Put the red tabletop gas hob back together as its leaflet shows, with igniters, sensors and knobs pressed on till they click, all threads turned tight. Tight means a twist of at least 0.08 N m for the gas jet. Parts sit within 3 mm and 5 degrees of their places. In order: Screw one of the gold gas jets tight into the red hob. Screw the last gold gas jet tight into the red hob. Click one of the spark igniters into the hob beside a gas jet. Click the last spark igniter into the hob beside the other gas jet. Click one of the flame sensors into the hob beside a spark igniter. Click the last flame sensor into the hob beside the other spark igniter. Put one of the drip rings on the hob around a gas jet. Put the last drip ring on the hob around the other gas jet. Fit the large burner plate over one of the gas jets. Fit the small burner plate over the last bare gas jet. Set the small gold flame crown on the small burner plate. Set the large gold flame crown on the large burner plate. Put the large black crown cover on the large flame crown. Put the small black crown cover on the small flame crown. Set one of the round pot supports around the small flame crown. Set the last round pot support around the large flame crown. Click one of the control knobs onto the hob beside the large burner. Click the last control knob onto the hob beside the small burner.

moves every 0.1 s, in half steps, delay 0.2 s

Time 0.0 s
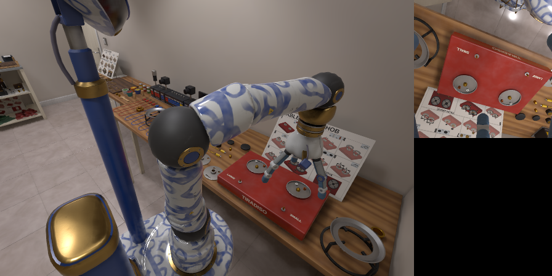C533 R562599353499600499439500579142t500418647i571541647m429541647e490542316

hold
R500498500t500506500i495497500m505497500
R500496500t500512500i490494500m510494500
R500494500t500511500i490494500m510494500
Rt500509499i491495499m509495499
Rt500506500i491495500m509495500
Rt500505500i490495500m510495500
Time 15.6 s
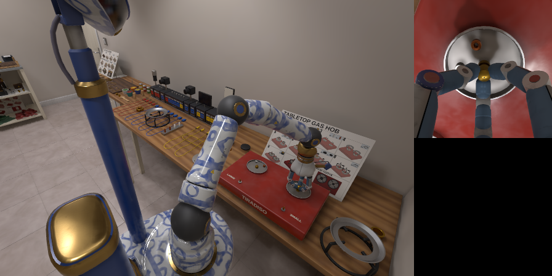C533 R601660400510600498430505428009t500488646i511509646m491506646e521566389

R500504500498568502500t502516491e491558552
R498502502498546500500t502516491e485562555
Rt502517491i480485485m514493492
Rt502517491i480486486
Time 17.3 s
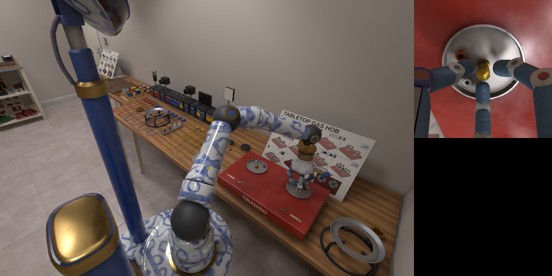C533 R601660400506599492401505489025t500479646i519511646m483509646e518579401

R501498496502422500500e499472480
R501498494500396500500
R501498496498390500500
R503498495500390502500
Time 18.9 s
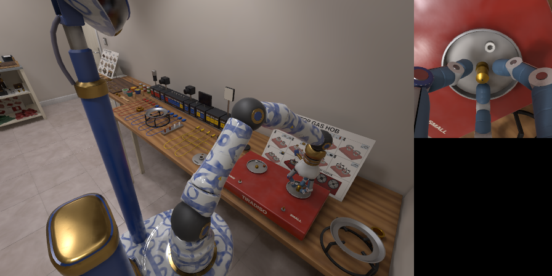C533 R601660399499600505597503474026t500478646i518510647m482511647e531563377

R500500500498392500500e512502488
R500500502500392498500
R498500502500390498500
R500500500498390498500
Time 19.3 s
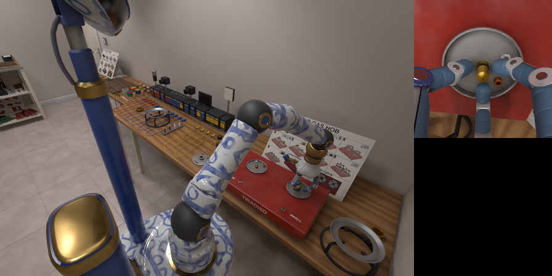C533 R601660399496600503591502542026t500478646i518510647m482511647e534563373

R500500500498390498500
R500500500500390498500
R500500500500390498500
R500500500500392498500
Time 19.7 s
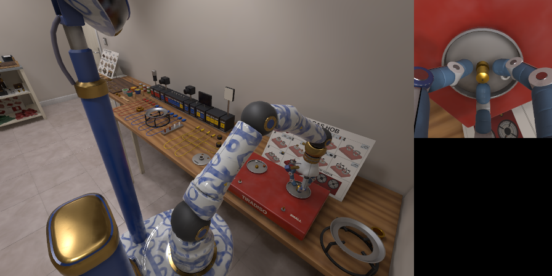C533 R601660400497600499523502597026t500478646i518510647m482511647e536562370

R498500500500392498500
R498498500502390498500
R500498500502390500500
R500500500500390500500e508496483
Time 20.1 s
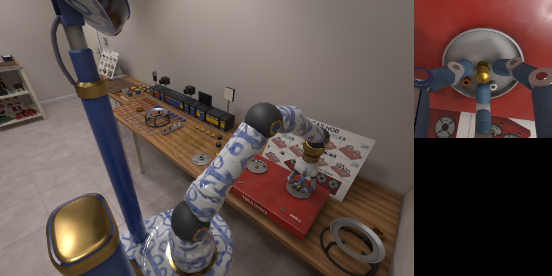C533 R601661399499600498455501589026t500478646i518510647m482511647e538561365

R500502500500390500500
R498500500500390500500
R500500498502392500500
R500500498502402500500
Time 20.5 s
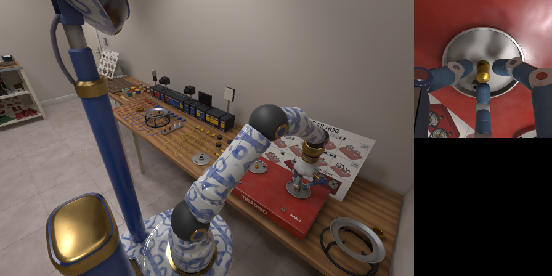C533 R601661400500600499402500520026t500478646i518510647m482511647e540560361

R500500500500412500500
R498500500500424500500e527512460
R500500500500454500500
hold
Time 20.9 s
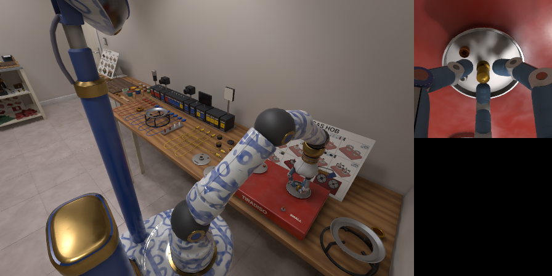C533 R601661400500600500412500453026t500478646i518510647m482511647e543561356

hold
hold
Rt500502500i497499500m502498500
Rt500504500i496497500m504497500
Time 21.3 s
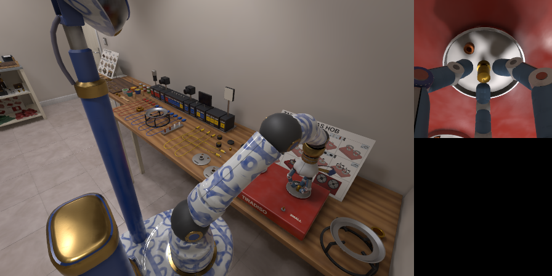C533 R601660400500600500419500441026t500478646i518510647m482511647e545562352

Ri496497500
Rt500504501i495497500m505498500
Rt500504501i495498500m505498500
Rt500504500i495498500m505497500
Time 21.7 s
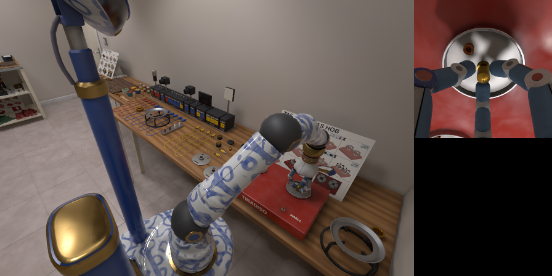C533 R601661400500600500419500442018t500482646i515508647m486508647e545562352

Rt500506500i499500500m505497500
Rt500506499i500500499m500500499
Rt500506497i491495495m508495495
Rt500511494i483490490m515491490
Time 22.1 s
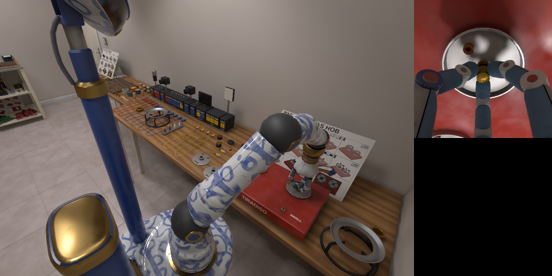C533 R601660400500600500419500442012t500486647i512507648m488507648e545562352

R500500498500506500500t500511493i482490490m516490490
R500498500500542500500i484491491
R500498500502584502500m516492491
R500498500502606502500t500511494i484492491m517491490
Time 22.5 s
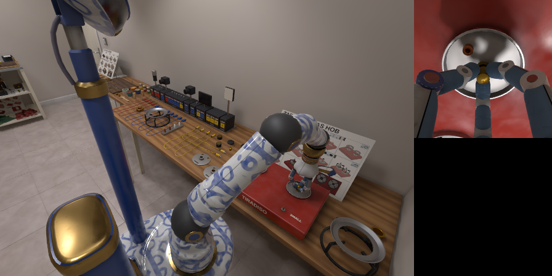C533 R601661399500600500416500446009t500487646i511506646m489506647e545562352

R500496500500610500500t500513493i481491488m518489488
R500496500500610500500t500514492i479490487m520488487
R500496500502610500500t500515492i478490486m521488486
R500496500502610500500
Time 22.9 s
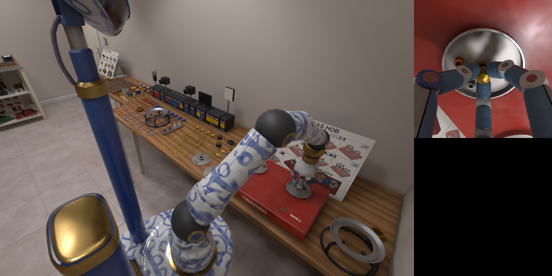C533 R601661400500600500402500518009t500487646i512505647m490507647e543561355

R498496500500608500500
R498496500500608502500
R500496500502610502500
R500496500502610500500
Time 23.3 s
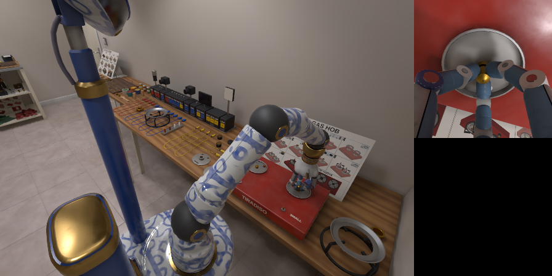C533 R601661399500600500444500583009t500488646i511505647m490507646e540560360

R500496500500608500500
R498496500500608500500i477492486m520487486
R498496500500610500500
R500496500502610500500
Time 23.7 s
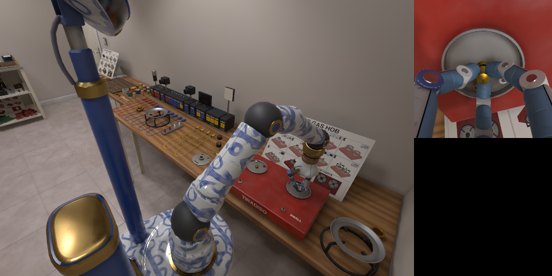C533 R601661399500600500520500598009t500487646i511505647m490507646e537560364

R500496500502608502500
R500496500502608500500
R500496500500610500500
R500496500500610500500
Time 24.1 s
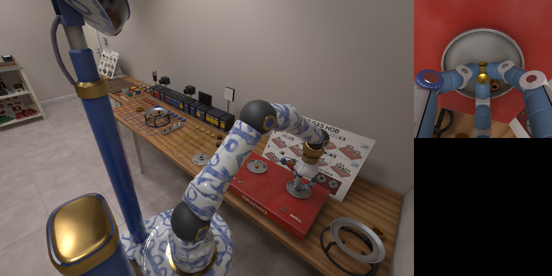C533 R601661399500600500584500554009t500487646i511506646m489506647e535561369

R500496500502610500500
R500496500502610500500
R500496500500608502500i479491487m522489486
R500496500500608502500
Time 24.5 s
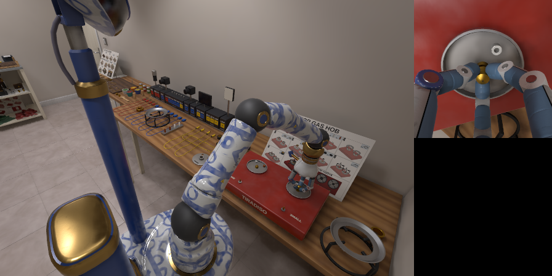C533 R601661399500600500597500478009t500487646i510506646m489506647e533562374

R500496500500610500500e484510530
R500498500500610500500
R500498500500610500500
R500496498500610500500
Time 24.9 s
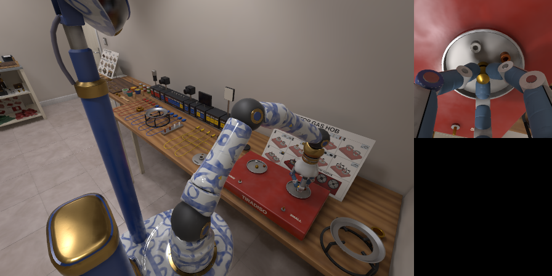C533 R601661399499600499552500415009t500488646i510506646m489506647e530564379

R500496500500608500500
R500498500500608500500
R500498500500610500500
R500498500500610500500
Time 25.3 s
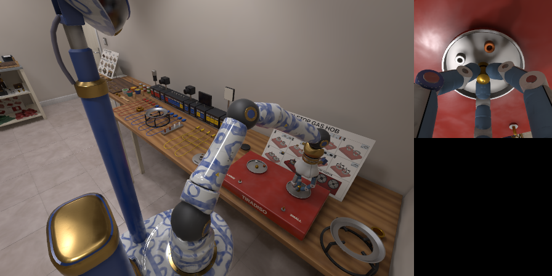C533 R602661399499600500476500403009t500488646i510507646m489507647e528567385

R500498500502608500500
R500498500502608500500e488522528
R500496500500602500500t500514492m523488484
R500496500500566500500
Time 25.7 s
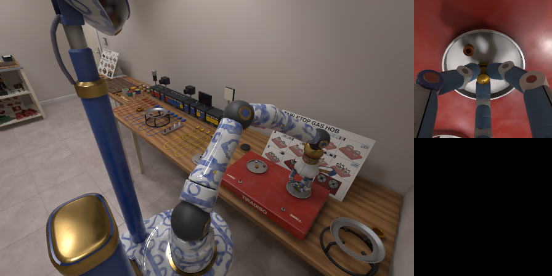C533 R602661399500600501414500449009t500488646i510507647m489507647e526570390

R500498500500526500500
hold
hold
Rt500510495i484492491m517491490
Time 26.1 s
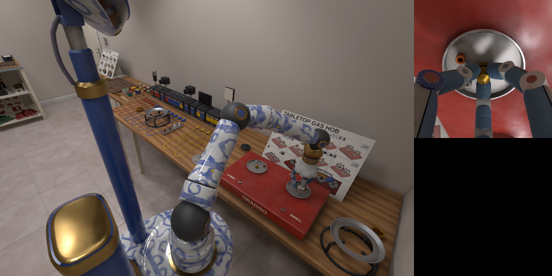C533 R602661399500600500401500487009t500488646i511507647m489507647e524573393

Rt500504498i494497497m506497497
Rt500499500i501500500m499500500
Rt500499500i501501500m499501500
R500498500t500498500i501501500m499501500
Rt500498499i501501499m499501499
Rt500494500i505503499m495503499
Ri506503499
Ri505502500
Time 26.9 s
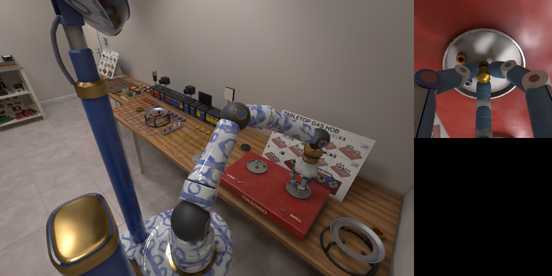C533 R602661399500600500401500487015t500485646i513508647m487509647e524573393

Rt500498500i502501500m498500500
R500500500500492500500m499500500
R500500500500454500500
R500500500500414500500
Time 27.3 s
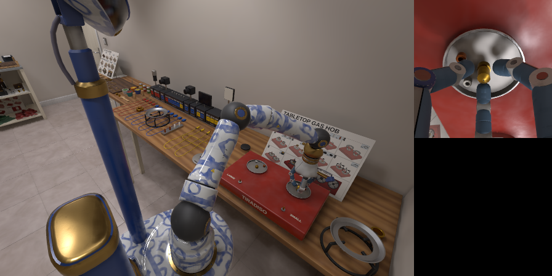C533 R602661399500600500401500487025t500480646i518511646m483511647e524573393

R500498500500392500500
R498498500498386498500
R498498500500386498500
R500498500500386500500
